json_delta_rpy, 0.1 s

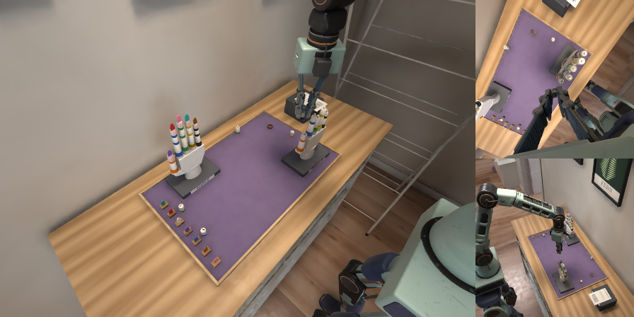R 468 -91 257, 0 0 -100, -69 -72 0, 13. Base. Camera 219 416 658, 47 -47 -75, -71 -71 0

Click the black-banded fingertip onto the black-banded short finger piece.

{"arm": {"position": {"x": -3.6, "y": -20.3, "z": 7.2}, "rotation": {"roll": 0.1, "pitch": -0.1, "yaw": -7.6}, "grip": 0.00}}
